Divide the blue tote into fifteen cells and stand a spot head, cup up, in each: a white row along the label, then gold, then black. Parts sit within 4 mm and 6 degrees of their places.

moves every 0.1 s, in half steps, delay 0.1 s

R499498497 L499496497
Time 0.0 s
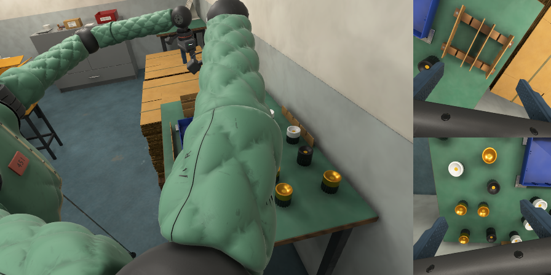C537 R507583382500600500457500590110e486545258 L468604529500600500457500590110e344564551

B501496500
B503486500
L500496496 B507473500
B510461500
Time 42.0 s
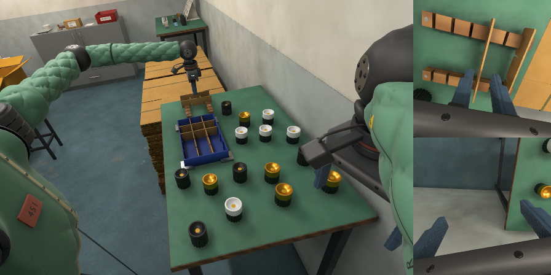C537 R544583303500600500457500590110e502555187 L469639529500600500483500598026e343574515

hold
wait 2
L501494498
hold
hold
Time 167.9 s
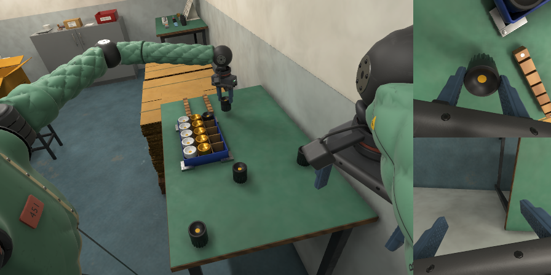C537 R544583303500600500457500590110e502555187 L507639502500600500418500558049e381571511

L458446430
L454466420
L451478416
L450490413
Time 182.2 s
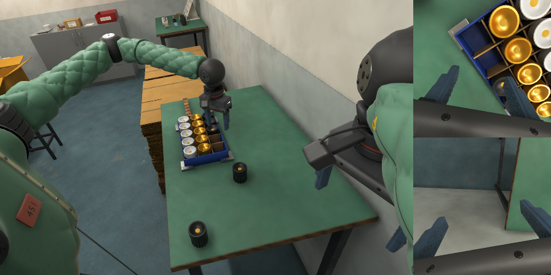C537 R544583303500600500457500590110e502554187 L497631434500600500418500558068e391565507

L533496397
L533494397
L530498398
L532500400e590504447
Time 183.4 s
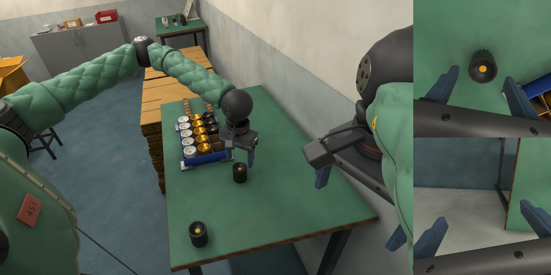C537 R544583303500600500457500590110e502554187 L511639393500600499418500558068e428567487

hold
L497500501
L497510503
L497522503500498500500
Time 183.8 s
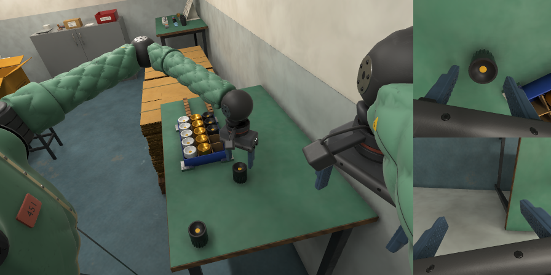C537 R544583303500600500457500590110e502554187 L511640393500600499418500558068e428567487

L497532503
L497536501
L497528501
L497516501
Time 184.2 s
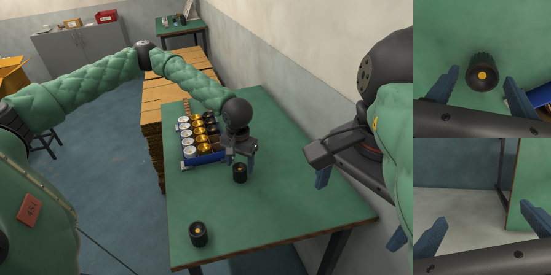C537 R544583303500600500457500590110e502554187 L511647393500600499418500557068e428571487

L497506501
hold
hold
L497496501500500500460
L497498501500500500460
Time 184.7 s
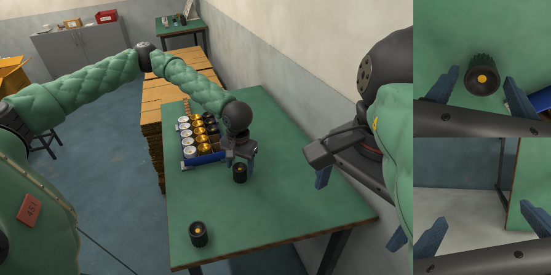C537 R544583303500600500457500590110e502554187 L511648393500600500418500557068e428573487

L498498499500500500460
L498498499500500500460
L497496501501500498490
L497496501501500498490
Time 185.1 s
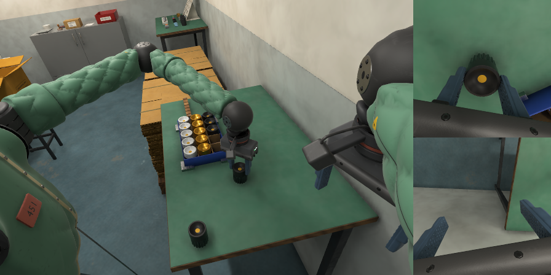C537 R544583303500600500457500590110e502554187 L511648393500600500418500557049e428573487

L497492501500500500490
L497476501e507490494
L495454507e501480498
L488430523e482470512
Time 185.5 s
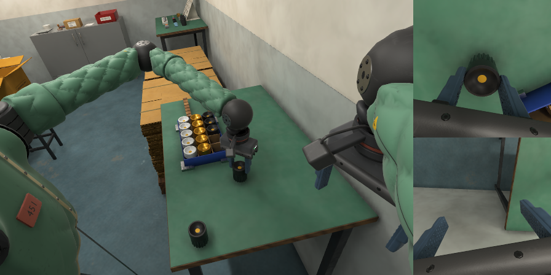C537 R544583303500600500457500590110e502554187 L511646393500600500418500557049e428571487

L479418545e464468524
L469426574e443472537
L462448590e429482544
L458472599e421498547
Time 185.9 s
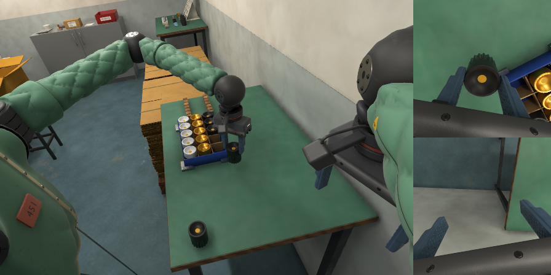C537 R544583303500600500457500590110e502554187 L506631404500600500418500557049e419564493

L456484603e420508544
L455492605e420506540
L456498599
L462498588
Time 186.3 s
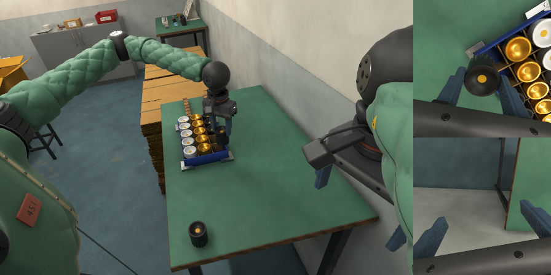C537 R544583303500600500457500590110e502554187 L498629426500600500418500557049e401563503

L469500572
L480504548
L486506529
L493502512
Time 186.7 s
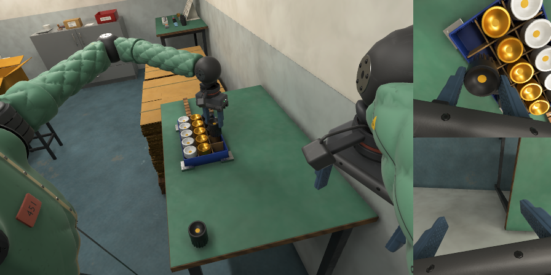C537 R544583303500600500457500590110e502554187 L492630439500600500418500557049e387565508

hold
hold
L498514499e512504497
L497532501
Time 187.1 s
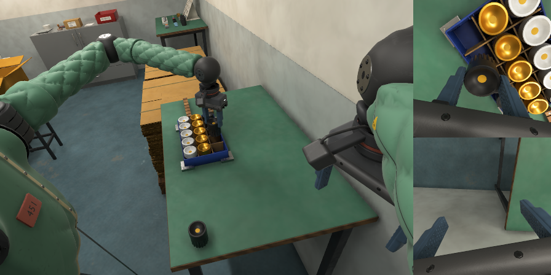C537 R544583303500600500457500590110e502554187 L492630440500600500418500557049e386566509

L499542502
L497544501
L497544501
L497548501
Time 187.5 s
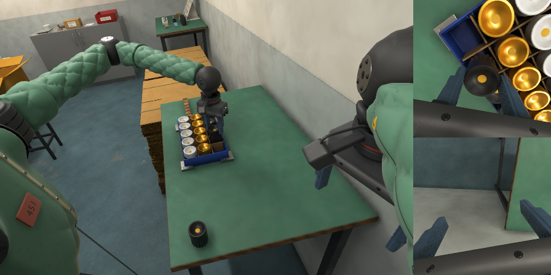C537 R544583303500600500457500590110e502554187 L492640440500600500418500557049e387569509

L498538499
L498526499e512512497
L497510501
hold
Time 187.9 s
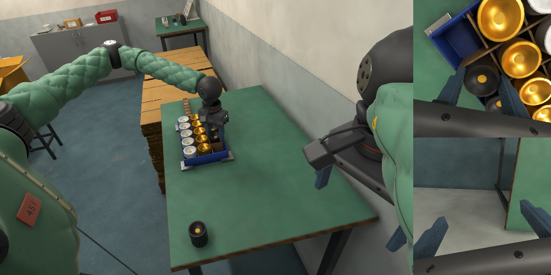C537 R544583303500600500457500590110e502554187 L492647440500600500418500557049e388572509

hold
L497498501500500500519
hold
hold
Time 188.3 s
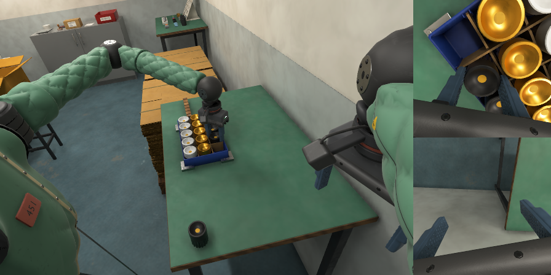C537 R544583303500600500457500590110e502554187 L492647440500600500418500557059e388572509

hold
L496488498
L496466498
L497440492
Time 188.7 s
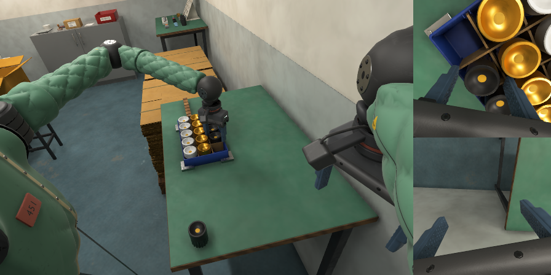C537 R544583303500600500457500590110e502554187 L492646440500600500418500557068e388572509

L493420480e514468493
L490424452
L484454419
L481482396
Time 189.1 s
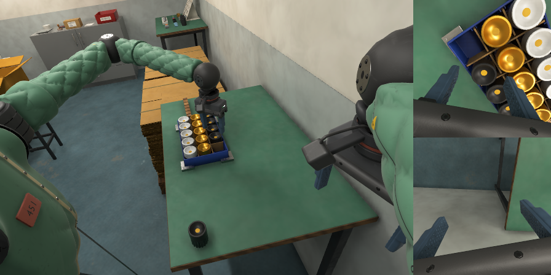C537 R544583303500600500457500590110e502554187 L491632433500600500418500557068e388566508

L482496390e568494472
L480498387e572494470
L480498389e577494463
L478496393
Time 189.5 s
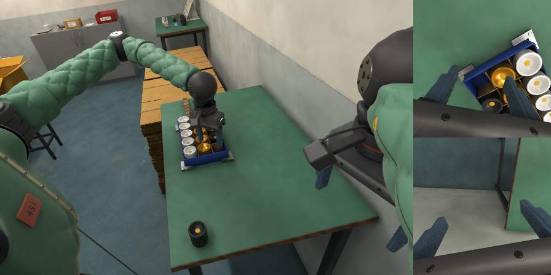C537 R544583303500600500457500590110e502554187 L487631407500600500418500557068e404563501

L479496391
L480498389
L479498391
L479498391e583498444
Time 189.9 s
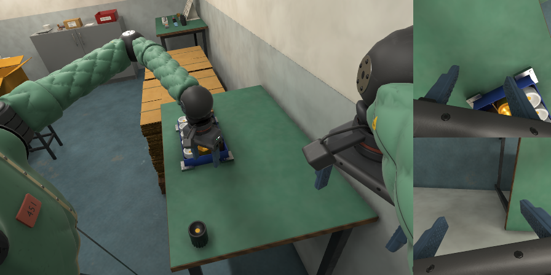C537 R544583303500600500457500590110e502554187 L484631387500600500418500557068e416563495

L479498391e583494438
L479498391
L478498393
L481496392
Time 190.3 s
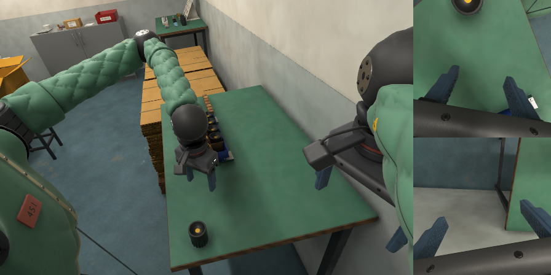C537 R544583303500600500457500590110e502554187 L480631363500600500418500557068e433561482

L480498394
L483510408
L484526430e551518441
L488536456
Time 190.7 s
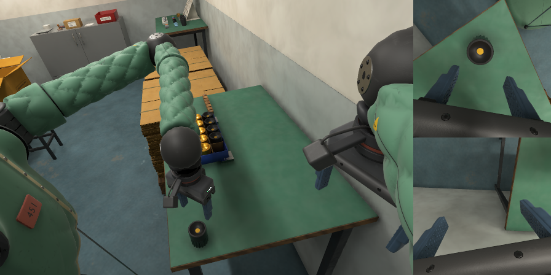C537 R544583303500600500457500590110e502554187 L476633343500600500418500557068e449561466

L493530482
L497520497
hold
hold
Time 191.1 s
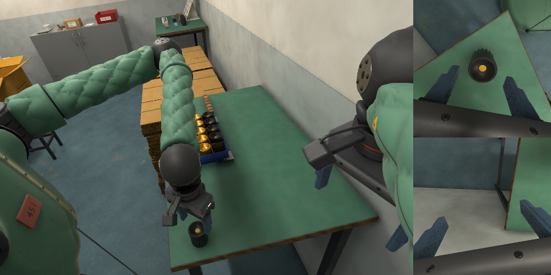C537 R544583303500600500457500590110e502554187 L476639339500600500418500557068e454565461

hold
L497510501
L497524503
L496534505
